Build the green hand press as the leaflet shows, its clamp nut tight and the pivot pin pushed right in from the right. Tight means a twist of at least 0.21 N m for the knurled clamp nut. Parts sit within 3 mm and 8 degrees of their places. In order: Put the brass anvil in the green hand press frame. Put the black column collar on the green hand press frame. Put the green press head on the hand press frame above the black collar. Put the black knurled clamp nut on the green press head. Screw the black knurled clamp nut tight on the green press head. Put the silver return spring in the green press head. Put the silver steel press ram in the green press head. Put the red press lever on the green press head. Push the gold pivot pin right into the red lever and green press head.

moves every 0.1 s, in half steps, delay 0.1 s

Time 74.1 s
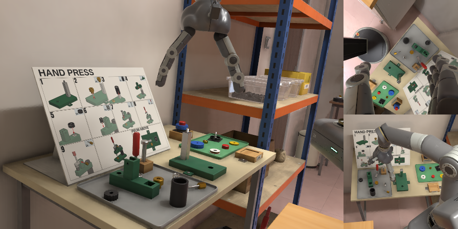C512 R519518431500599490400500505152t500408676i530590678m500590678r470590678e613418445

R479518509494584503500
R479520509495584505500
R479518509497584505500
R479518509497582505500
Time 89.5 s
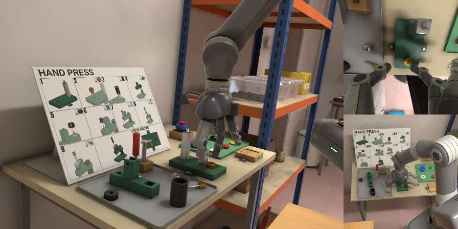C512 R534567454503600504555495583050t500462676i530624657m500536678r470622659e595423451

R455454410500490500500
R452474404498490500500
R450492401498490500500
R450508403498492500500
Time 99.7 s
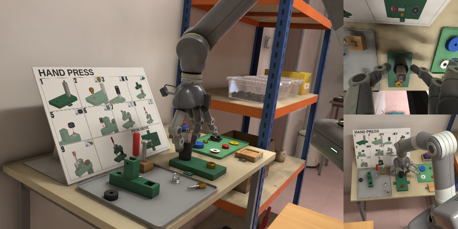C512 R519568474503600504558495582050t500462675i530622660m500536678r470620661e585428459

R500436500
R500404500i500500499m500496499r500503497
R497390496500494500500t500510498i500495504m500484496r500500499
R487406482500466498500t500503500i500500501m500495499r500503497
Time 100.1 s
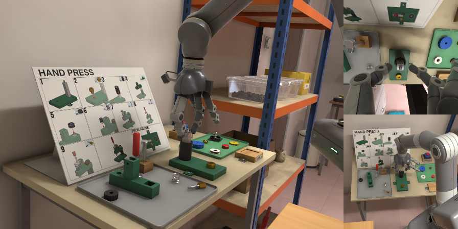C512 R519554474502600504558495582043t500466675i530624657m500532678r470621660e593424457

R476434465500434498500t500509498i500497503m500488497r500501499
R468466454500416498500t500496502i500503498m500508503r500508492
R466490453500410498500t500496501r500508493
R466500453498410498500
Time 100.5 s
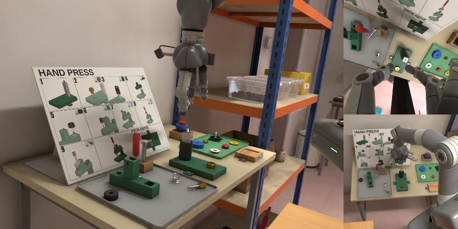C512 R514539468500600505518495598026t500472674i530622659m500522675r470618662e600421454

R466502453498410500500r500505496
R466498453500408500500r500501499
R468500452500408500500
R466500453498410500500e480510513
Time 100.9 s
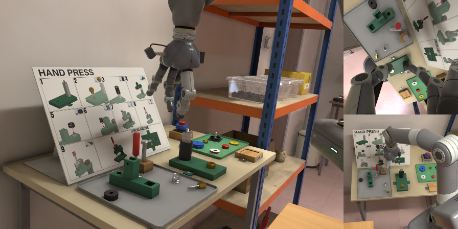C512 R507539457498600504450495587040t500467676i530625657m500530678r470625657e595423454

R466500455498410500500e478510516
R466500455500410500500e474512512
R466500453500410500500
R466500455498410500500
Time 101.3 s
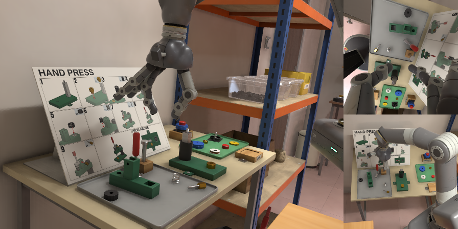C512 R500539447496600502406496534040t500467676i530625657m500530678r470625657e590426457

R466502455498410500500
R466510453500410500500
R466526453500410502500
R469556456498414500500
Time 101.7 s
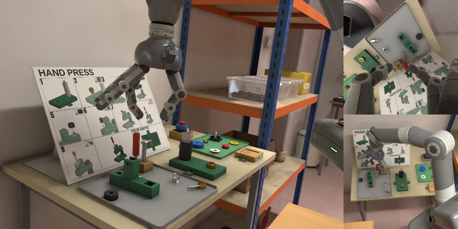C512 R492540436497600499406496465040t500467676i530625657m500531678r470625657e582430459

R469580460498420500500
R474580466500436502500
R484562474500454502500
R492532489500476502500
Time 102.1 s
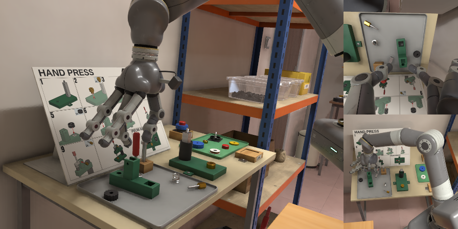C512 R486555427498600497442496418040t500467676i530625657m500531678r470625657e568440462

R498510498
hold
hold
R500524502e492510511
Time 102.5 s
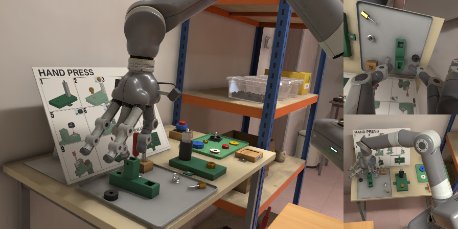C512 R485559425498600497452496413040t500467676i530625657m500531678r470625657e566442462

R500548502
R502556500
R502548498
R502530500
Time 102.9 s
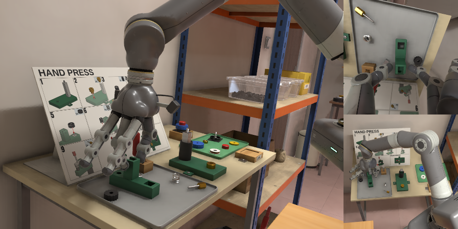C512 R485567426498600497451496413040t500467676i530625657m500531678r470625657e562446463

R500512502
hold
hold
Rt500504500m500495500
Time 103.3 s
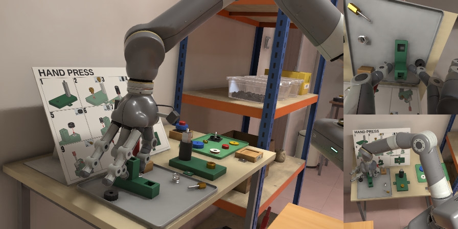C512 R485571426498600497451496413040t500467676i530625657m500531678r470625657e561447463

Rt500511500m500487500
R500500500
Rt500511500m500494499
Rt500500499m500497499
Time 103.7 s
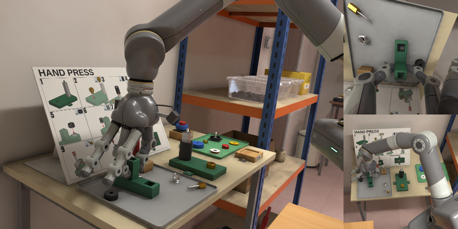C512 R485571426498600497451496413024t500474676i530625657m500522679r470625657e561447463

Rt500508497i500498502m500484494r500497502
Rt500515493i500495505m500470487r500494505
Rt500522490i500491508m500463481r500493506
Rt500522491i500491507m500465482r500492506
R500496502t500523491i500492506m500464482r500492506
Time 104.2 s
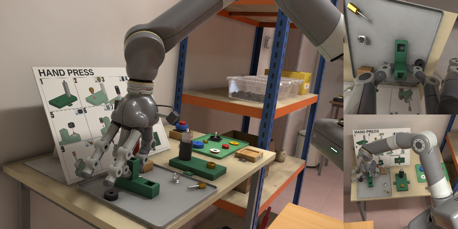C512 R485572425498600497451496413021t500475675i530620661m500520678r470620661e561447463

R500490500i500492506r500492506
R500474500i500492505r500492505
R500460500i500492505r500492505
R500452500i500495503r500492505
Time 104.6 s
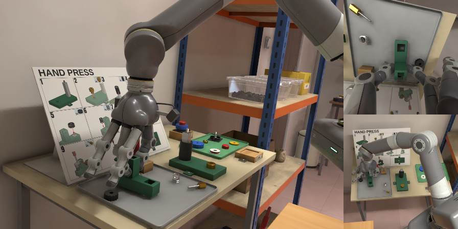C512 R485569426498600497451496413021t500476675i530610669m500520678r470610668e562446463

R500458500i500494503r500492505
R500474500r500492504
hold
Ri500495502
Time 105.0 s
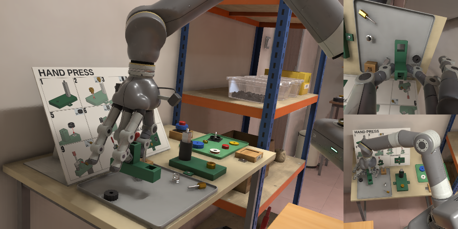C512 R485561426498600497451496413021t500476675i530602673m500520678r470601674e565443463

Ri500495502r500496501
R500494500500502500500
R500472500500520500500i500496502r500498501
R502444500498540500500
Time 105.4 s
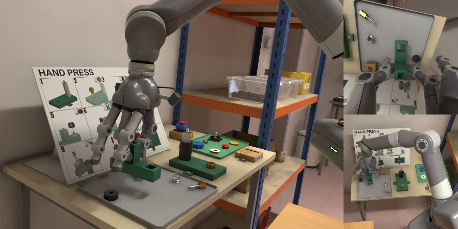C512 R485561426498600497451496413021t500476675i530597675m500520678r470595676e565443463

R502418500500560500500
R500402500500574500500
R502396500500582500500
R509400507500584500500
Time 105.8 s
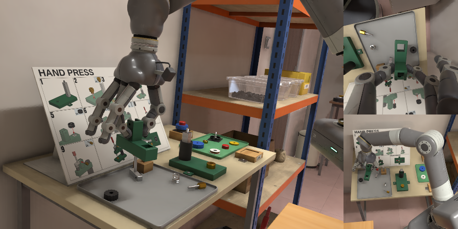C512 R485545426496600497419495442021t500476675i530594677m500520678r470595676e573436458

R519412517500584500500
R531430527500582500500
R543450542500582498500
R557468552500584498500
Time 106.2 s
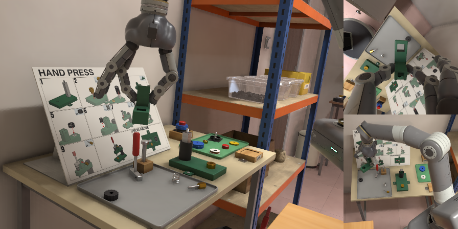C512 R489526429495600500400495503021t500476675i530594677m500520678r470595676e584428453

R569482564500584500500
R576492571500584500500
R579496574502584498500
R579500574502584498500
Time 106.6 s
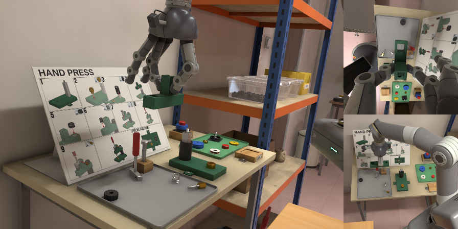C512 R503522443496600503422495563021t500476675i530594677m500520678r470595676e599421451

R576502571500582500500
R574506569500582498500
R564518561502584498500
R552536548502584498500
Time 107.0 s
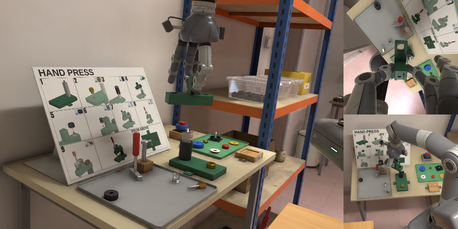C512 R520523459498600504476496597021t500476675i530594677m500520678r470595676e613418449

R536554533502582498500
R522568523502576498500
R510566511500562500500
R502554502500546500500
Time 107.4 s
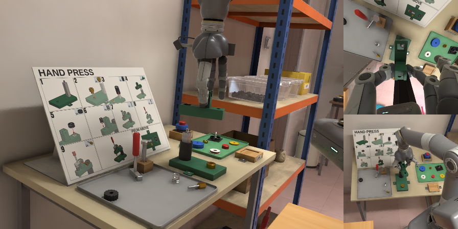C512 R528534467503600504537495593021t500476675i530594677m500520678r470595676e612418450

R500528500502524500500
hold
R502496500500500502500
R502496498
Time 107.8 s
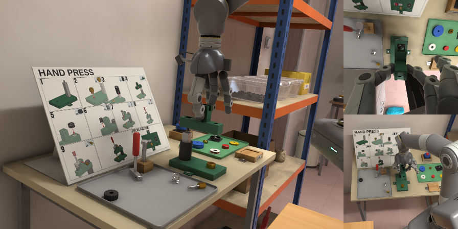C512 R529542468504600504557494582021t500476675i530594677m500520678r470595676e608419452

hold
hold
hold
R500506500498502500500
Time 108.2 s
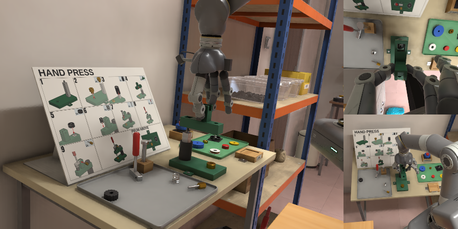C512 R529542468503600504557495582021t500476675i530594677m500520678r470595676e608419452

R502516500
R502520500498502500500
R500516500
R500512500
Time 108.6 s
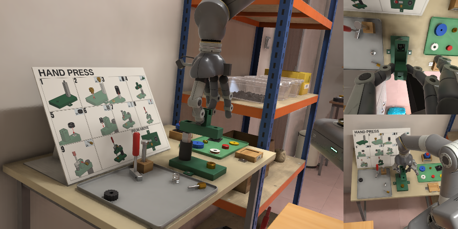C512 R529546467503600503558496581021t500476675i530594677m500520678r470595676e607419452

R500510500
hold
hold
R502498500
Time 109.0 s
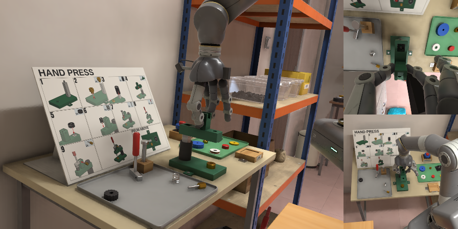C512 R529548467503600503558496581021t500476675i530594677m500520678r470595676e605420453

hold
hold
R500500500
R500504500
hold
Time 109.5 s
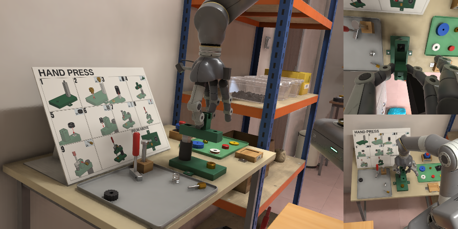C512 R529548467503600503558496581021t500476675i530594677m500520678r470595676e605420453

R500500500
hold
hold
R500512500e493502509
R500524500e488506512
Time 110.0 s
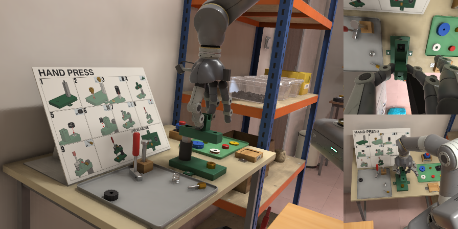C512 R529549467503600503558496581021t500476675i530594677m500520678r470595676e604420453

R500522500e489504508
R500512500t500517494m500473488
Rt500506498m500490497
R500500500t500499500m500501500
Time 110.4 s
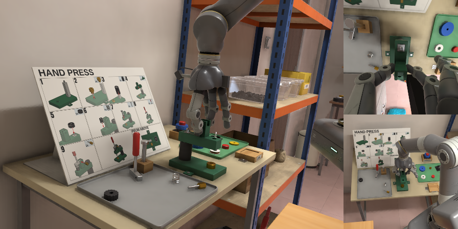C512 R529553467503600503558496581021t500476675i530594677m500520678r470595676e602421455

R500500500t500498500m500502500
Rt500497500m500503500
Rt500496500m500503500
Rt500491500i500515492m500509500r500515492
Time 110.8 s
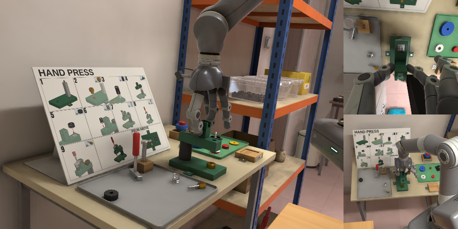C512 R529553467503600503558496581027t500473675i530594677m500523678r470595676e602421455

Rt500494500i500520489m500507499r500520489
Rt500497500i500520488r500520488
Ri500516489m500502500r500516489
Ri500512491r500511491
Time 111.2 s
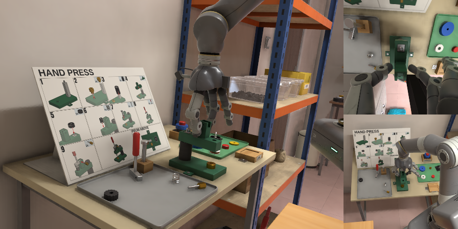C512 R529553467503600503558496581040t500467676i530612667m500530678r470612667e602421455

Ri500508493r500508493
Ri500504496
Ri500502498
Ri500503497
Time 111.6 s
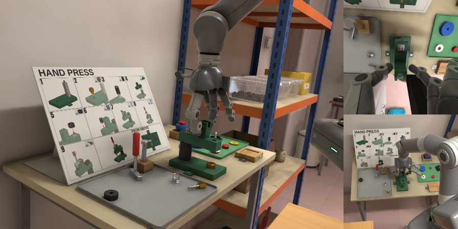C512 R529553467503600503558496581041t500467676i530621660m500531678r470623658e602421455

R500494500i500503497
R500468500i500505496
R500436498500496500500i500503497
R492414491500480500500
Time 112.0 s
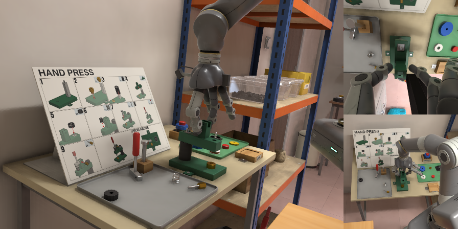C512 R529551467503600503558496581041t500467676i530620662m500531678r470624657e604420454

R483414482500460500500i500505496
R471444472500434500500i500503497
R464476465500416500500
R461494462500410498500i500505496
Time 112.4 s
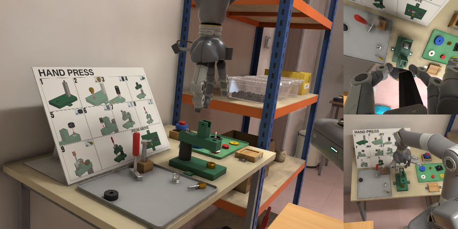C512 R525534464501600504531496595041t500467676i530621661m500531678r470624657e611418451

R461500462500408498500i500503497
R461500462498408500500
R463500461498408500500i500505496
R463500461498410500500i500503497
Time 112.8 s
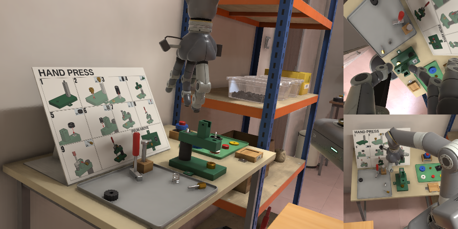C512 R517534455500600503462497592041t500467676i530619662m500531678r470624657e605419452

R461500462498410500500
R461500462498410500500i500505496
R463500461500408500500i500503497
R464500463500408500500i500506495e466514518
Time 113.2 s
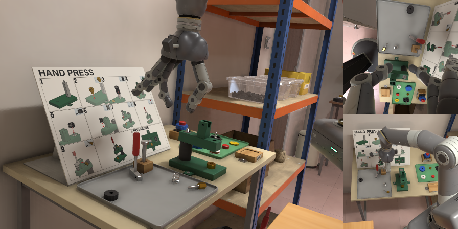C512 R509534446498600501411498546041t500467676i530619662m500531678r470624657e599422453

R462500464500410500500
R462500464498410500500
R461502462500410498500
R461510462500410500500
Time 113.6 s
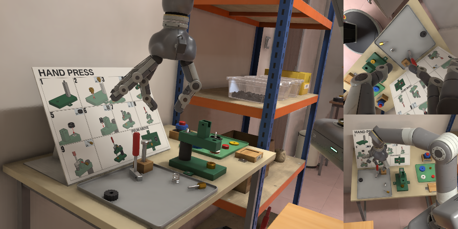C512 R500533438498600500403498477041t500467676i530623658m500531678r470624657e591425456

R461522462500410500500
R463540461500410500500
R463558461500410500500
R461570462500410500500
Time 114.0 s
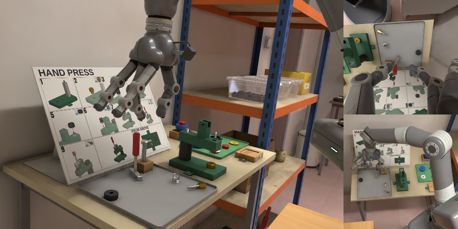C512 R492538429500600499441499420041t500467676i530624657m500531678r470624657e579432459

R461574462500410502500
R463574461500410502500e433560513
R463574461500410502500
R462574464500412502500
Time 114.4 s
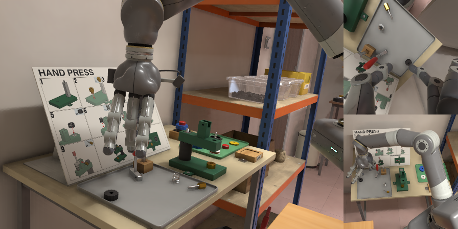C512 R484554420501600500506500400041t500467676i530624657m500531678r470624657e563444461

R466568465500418502500
R475552472500436502500
R483536481498456502500
R491518491498476502500
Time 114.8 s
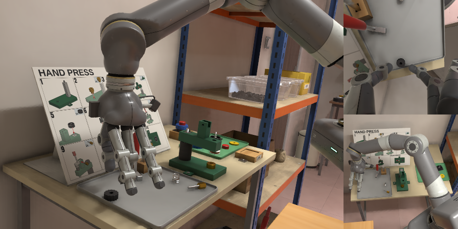C512 R477569413501600500562500422041t500467676i530624657m500531678r470624657e552457460

R496506499
hold
hold
R500526502
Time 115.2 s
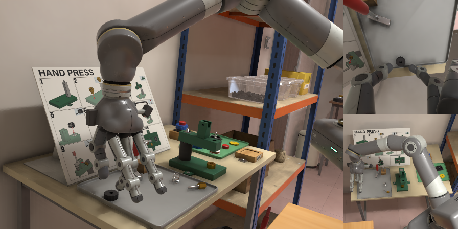C512 R476572411500600500570500429041t500467676i530624657m500531678r470624657e550459460

R502552502
R500542500
R500516498
hold
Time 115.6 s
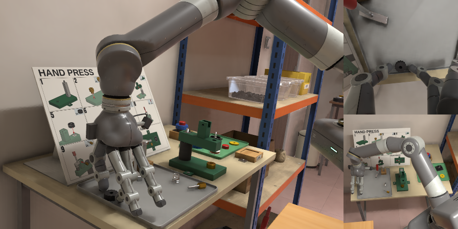C512 R476579411501600500570499429041t500467676i530624657m500531678r470624657e548463460

hold
Rt500503500m500496500
Rt500507500m500493500
Rt500503500i500499500m500494499r500499501
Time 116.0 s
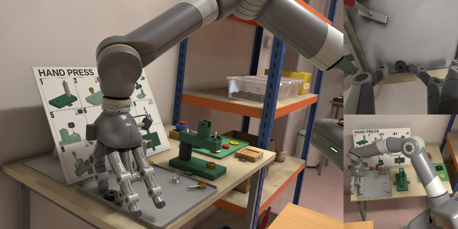C512 R476579411500600500570500429038t500468676i530624657m500530678r470624657e548463460

Rt500507499i500496503m500488497r500494505
Rt500511497i500493506m500483494r500493506
Rt500512497i500493506m500484495r500492506
Ri500494504r500492506
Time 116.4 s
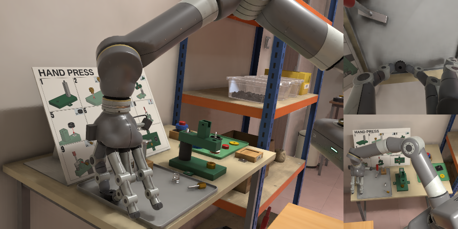C512 R476579411500600500570500429027t500472675i530616665m500522677r470619662e548463460

R500498500t500511496i500494504m500485495r500492506
R500492500r500492505
R500478500t500511497i500493504r500492505
R500466502i500493504r500492505
